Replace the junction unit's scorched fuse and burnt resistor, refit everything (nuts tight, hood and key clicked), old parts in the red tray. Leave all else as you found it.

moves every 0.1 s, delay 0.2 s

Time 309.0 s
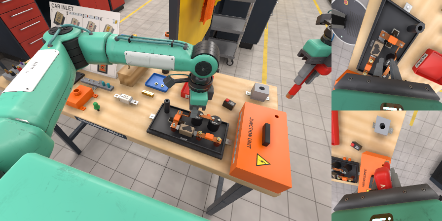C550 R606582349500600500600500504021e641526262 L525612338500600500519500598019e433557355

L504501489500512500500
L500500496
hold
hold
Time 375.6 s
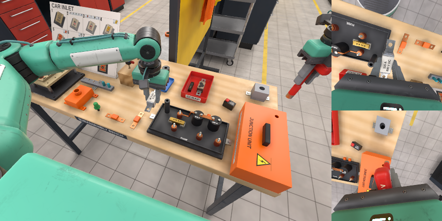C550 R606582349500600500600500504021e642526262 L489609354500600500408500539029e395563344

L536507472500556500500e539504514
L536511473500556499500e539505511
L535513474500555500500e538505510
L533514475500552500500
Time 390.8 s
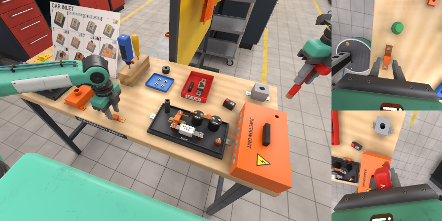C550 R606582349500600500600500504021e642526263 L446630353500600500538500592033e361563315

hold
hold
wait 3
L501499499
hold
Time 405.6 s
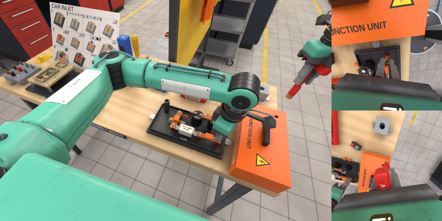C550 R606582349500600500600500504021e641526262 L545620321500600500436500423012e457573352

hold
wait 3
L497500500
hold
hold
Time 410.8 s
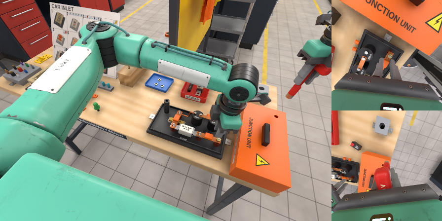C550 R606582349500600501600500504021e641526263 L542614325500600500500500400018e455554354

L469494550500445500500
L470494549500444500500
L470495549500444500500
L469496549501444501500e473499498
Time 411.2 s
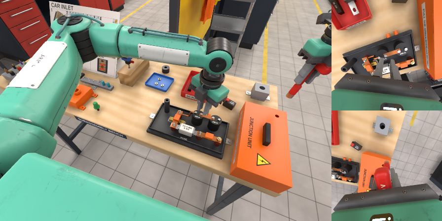C550 R606581349500600500600500504021e641526262 L530610345501600499569499428018e440550355

L469499549501445501500e475497497
L470501549500445500500e479499497
L470505549500444500500e482504497
L470505550501444500500e487504498
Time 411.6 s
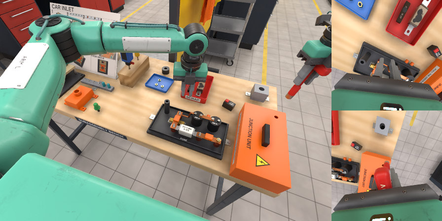C550 R606582349500600500600500504021e642525262 L518610366500600500600500501018e427550354

L470509549501444501500e490505498
L471510548500444500500e494505499
L471511548500445500500
L470510548501445500500
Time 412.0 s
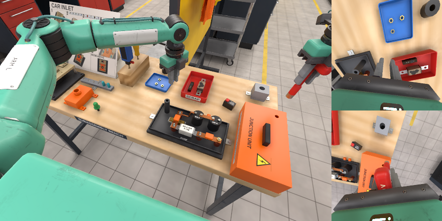C550 R606581349500600500600500504021e642525262 L506613388500600499567500574018e419551353

L472510546501447501500
L475510541500452500500e508507502
L485513525500463500500e509506502
L493514510501475500500
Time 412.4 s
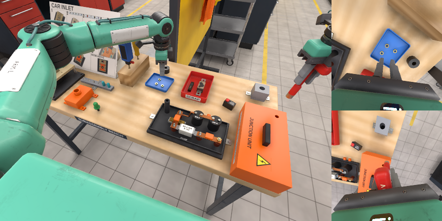C550 R606582349500600500600500504021e642526262 L494618408501600499494501600018e418554353

L499509501501488500500
hold
hold
hold
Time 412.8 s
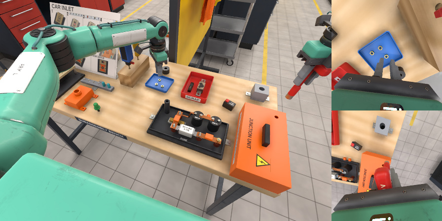C550 R606582349500600500600500504021e642526262 L491623413501600500464501593018e419557353

hold
L500499498
L501499498
hold
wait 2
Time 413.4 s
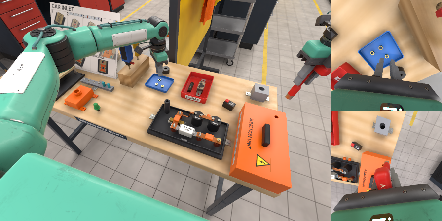C550 R606582349500600500600500504021e642526262 L491623413501600500464501593018e419557353

L499509499
L499518499
L499523499
L499519500
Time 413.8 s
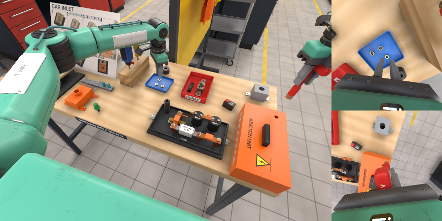C550 R606582349500600500600500504021e642526262 L491626413501600500464501593018e419558353

L499512499
hold
hold
hold
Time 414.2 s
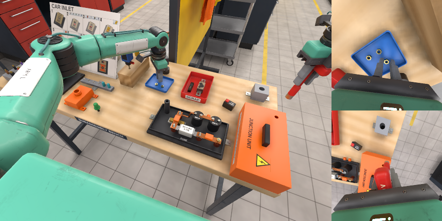C550 R606582349500600500600500504021e642526262 L491633413501600500464501593018e420562353

L500499499500499501482
hold
L500499499500500500500
hold
hold
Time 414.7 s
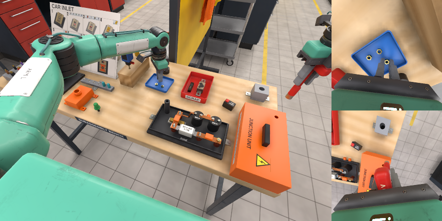C550 R606582349500600500600500504021e642526262 L491633413500600500463500593012e421562353

hold
L499489499
L500477497500499500500e501488501
L503464490500494500500
L508459480500488500500
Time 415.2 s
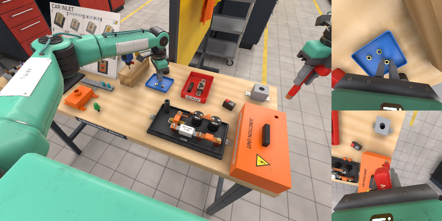C550 R606582349500600500600500504021e642526262 L491630413501600500464501593012e420560353

L515468464500477500500
L521484451500467500500e496490499
L524494444500463500500
L525495443499462500500
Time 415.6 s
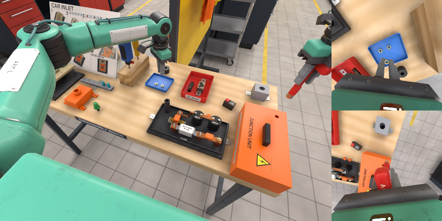C550 R606581349500600500600500504021e642526262 L495617405501600500447500585012e417554352

L525496443499462500500
L525495443499462500500
L525495443499462500500e514495503
L525495443499462500500
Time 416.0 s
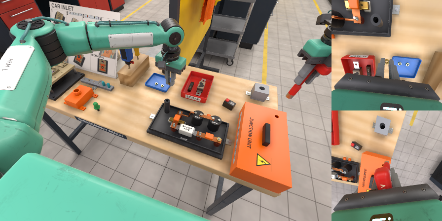C550 R606582349500600500600500504021e642526262 L505614382500600501410500545012e416551352

L526496443500462500500
L525495443500462500500
L525495443500462500500
L524495444499462499500
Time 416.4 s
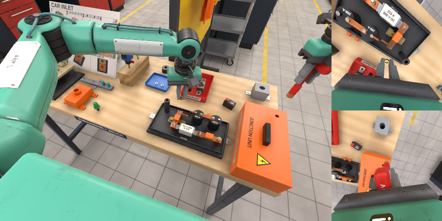C550 R606581349500600500600500504021e641526262 L516612358500600500400500491012e423549354

L523496447499464499500e534494502
L520497453500467500500e531495502
L513504469500474500500e522500501
L505511485500482500500e510509501
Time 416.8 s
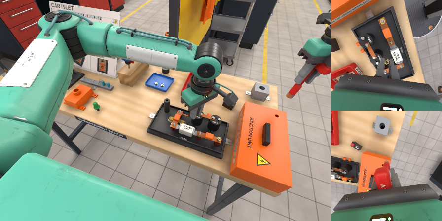C550 R606581349500600500600500504021e641526262 L526611335501600500420500440012e435547355

L500509496500491499500e503506500
L499503499500497499500e501504500
Le500502500
hold
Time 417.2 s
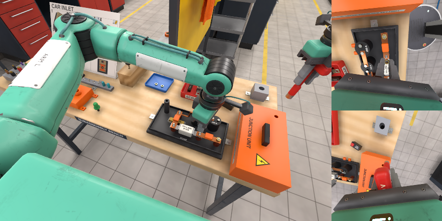C550 R606582349500600500600500504021e641526262 L530614327500600500439500421012e442549355

L499500500
L499506500
L498512500
L498512499
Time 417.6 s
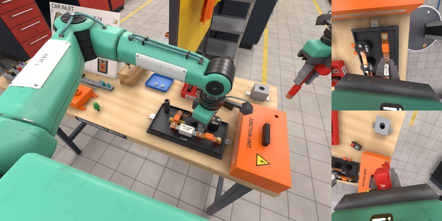C550 R606582349500600500600500504021e641526262 L530614327501600500439500420012e442549355

L499508500
L499507499
L499507499
hold
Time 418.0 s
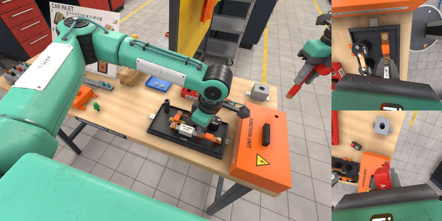C550 R606582349500600500600500504021e641526262 L530619327501600500439500420012e442552355

hold
hold
L499499499
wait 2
L498499500
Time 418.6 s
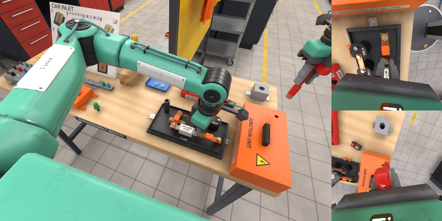C550 R606582349500600500600500504021e641526262 L530621327501600500439500420012e442553355

hold
hold
hold
L499502499500506500500
L499504499500514500500
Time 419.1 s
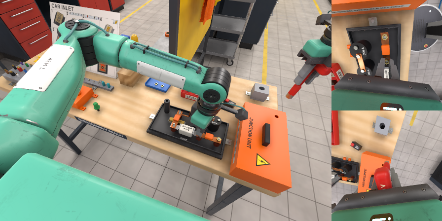C550 R606582349500600500600500504021e641526262 L530621327501600500439500420012e442553355

L498503499500532500500e500499500
L498500499500549500500
L498500499500558500500
L498500499500559500500e500498500
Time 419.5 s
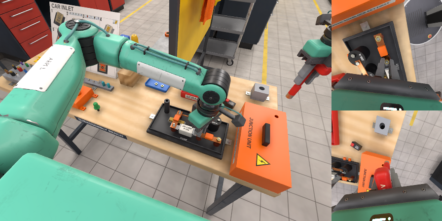C550 R606582349500600500600500504021e641526262 L530622327501600500417501445012e442553355

L498500499500559500500
L498500499500559500500
L498500499500559501500
L498500499500560501500e502499500
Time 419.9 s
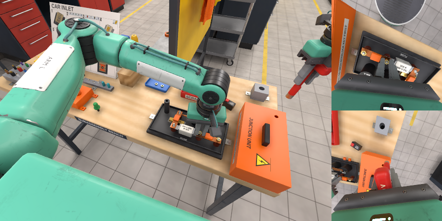C550 R606582349500600500600500504021e641526262 L530622327501600500404501527012e442552355

L498500499500560500500
L498500499500559500500e500497500
L498500499500559500500
L498500500500559500500
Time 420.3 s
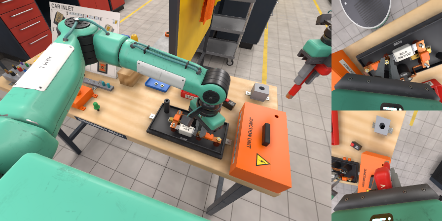C550 R606582349500600500600500504021e641526262 L530622327501600500459500591012e442552355

L498500500500559500500e500499500
L498500500500559500500
L498500500500560500500
L498500500500560500500e500499500
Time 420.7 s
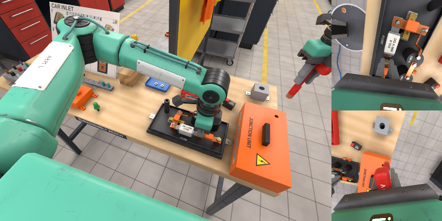C550 R606582349500600500600500504021e641526263 L530622327501600500543500591012e442551355

L498500500501559500500
L498500500501559500500
L498500500501559500500e501499500
L498500500500559500500
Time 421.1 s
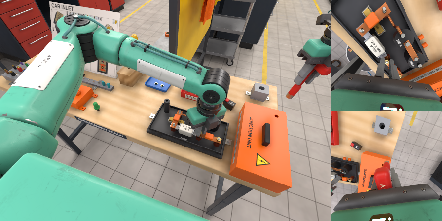C550 R606582349500600500600500504021e641526263 L530622327501600500599500515012e442550355

L498500500500559500500
L498500500500560500500e500499500
L498500500500560500500
L498500500500559500500
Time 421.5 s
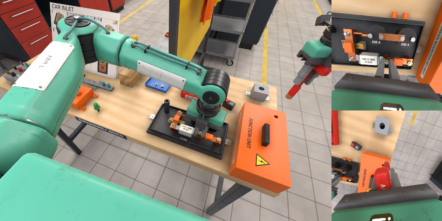C550 R606582349500600500600500504021e641526263 L530623327501600500582499443012e442551355

L498500500500559500500e500499500
L498500500500555500500
L498500500501535500500
L498500500500514500500
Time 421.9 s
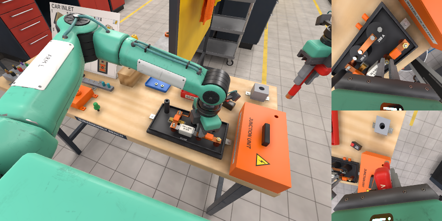C550 R606582349500600500600500504021e641526263 L530622327501600500510500401012e442549355

hold
hold
L499499499500500500500
hold
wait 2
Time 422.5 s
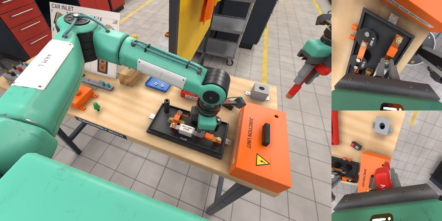C550 R606582349500600500600500504021e641526262 L530622327501600500488500401012e442549355

L498499499500500500510
L498499499500500500506
hold
hold
hold
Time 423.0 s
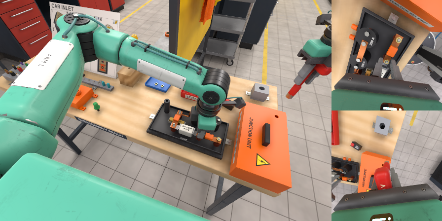C550 R606582349500600500600500504021e641526262 L529622327500600500488500401021e442549355

hold
L499490500501499500500
L498481502501497500500
L492475513500488500500
L485475527500476500500
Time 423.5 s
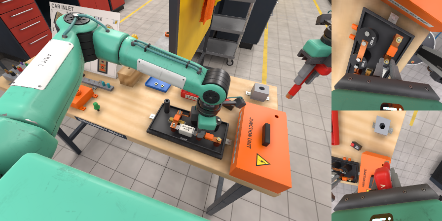C550 R606582349500600500600500504021e641526262 L530620327500600500489500401018e442547355

L479481541500465500500e469491498
L475489550500458500500e467494497
L473494553500454500500e469496496
L473496553500453500500
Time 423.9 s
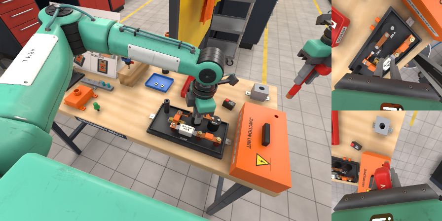C550 R606582349500600501600500504021e641526263 L525612338500600500520500402018e434544355

L474498553500454500500
L474501553500454500500
L474506553501454500500e487505498
L474510552501454500500e489504498
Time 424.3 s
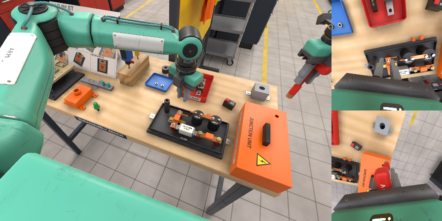C550 R606581349500600500600500504021e641526262 L514610361501600499577499436018e421543353

L474512552501454500500e494505499
L474514551500454501500e498509500
L477513547500457501500e502510501
L480513541501462500500e505508502
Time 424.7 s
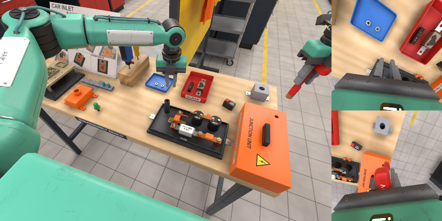C550 R606582349500600500600500504021e642526262 L503614383501600500600499499018e416545352

L487514526501472500500
L495514510501481500500
L499509501501491500500
L500503499501497500500
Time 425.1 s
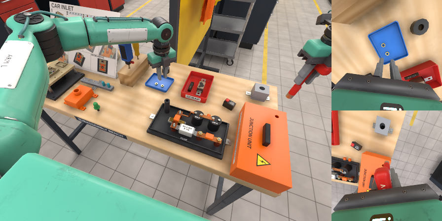C550 R606582349500600500600500504021e642526262 L495620401501600499585500552018e416548352

hold
hold
hold
hold
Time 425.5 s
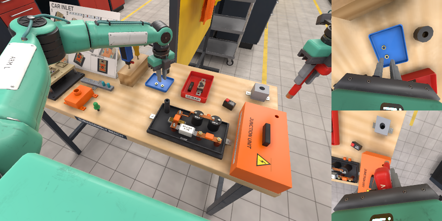C550 R606582349500600500600500504021e642526262 L495623401501600500581499559018e416550352

hold
L501498498
hold
L500499499
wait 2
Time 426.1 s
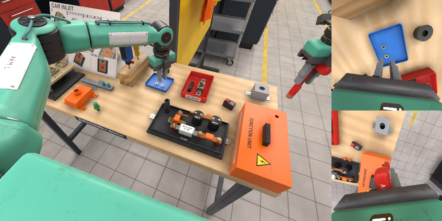C550 R606582349500600500600500504021e641526262 L495623401501600500581499559018e416550352

L499508499
L499518499
L499522499
L499519500
L499512499
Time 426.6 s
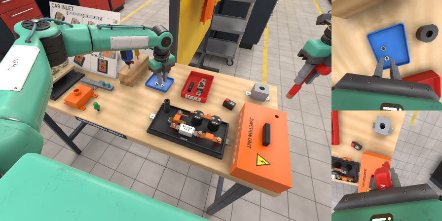C550 R606582349500600500600500504021e642526262 L495628401501600500581500559018e417552352

hold
hold
hold
L499499499500500500482
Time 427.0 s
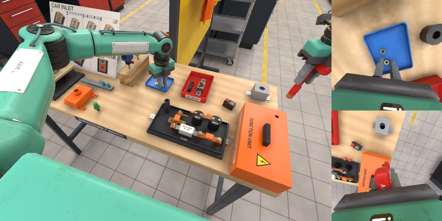C550 R606582349500600500600500504021e642526262 L495632401501600500581499559018e417555352

hold
hold
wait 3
L500489499
L500477498500498500500e501489500
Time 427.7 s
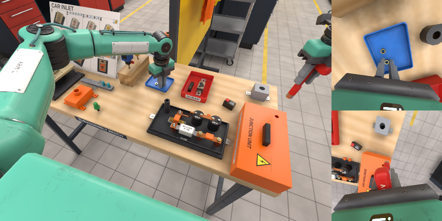C550 R606582349500600500600500504021e642526262 L495632401501600500581499559012e417555352

L501463492500492500500e498481499
L502456483500482500500e496476498
L505462469500467501500
L508474457499455501500
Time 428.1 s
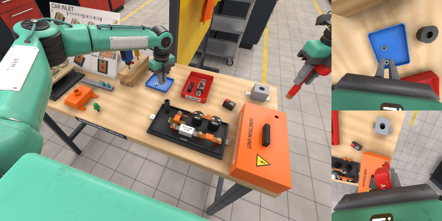C550 R606582349500600500600500504021e642526262 L495624400501600500578499563012e416551352

L508482452499448500500e494489497
L508485451500447500500e496487497
L509488451500447500500e499488498
L509492450499446500500e502490499
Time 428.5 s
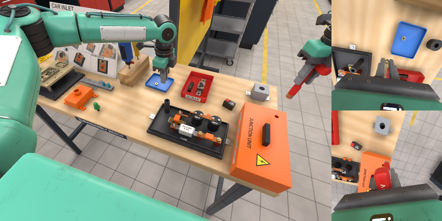C550 R606582349500600500600500504021e642526262 L498612385500600500529500596012e411542350

L509496450499446500500e502490499
L509498450499446500500e505491500
L509502450499447500500e507493501
L509504450500447500500
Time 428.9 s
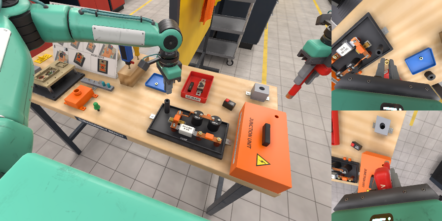C550 R606582349500600500600500504021e642526262 L502608364500600501453500588012e411537349

L508506452500449500500
L508507457500453499500
L505511472500463499500e513499503
L501513488499475500500e507503503
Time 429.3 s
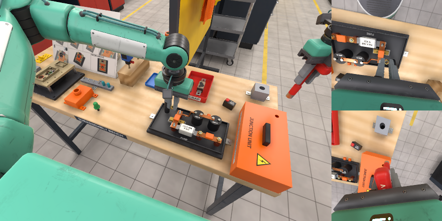C550 R606581349500600500600500504021e641526262 L505609344500600501405500531012e415534350

L499508497499487500500
hold
hold
hold
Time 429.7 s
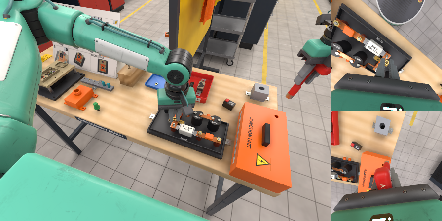C550 R606582349500600500600500504021e641526262 L507614337500600500400500492012e418535351

L500506499
L500512500
L499513500
L499509499
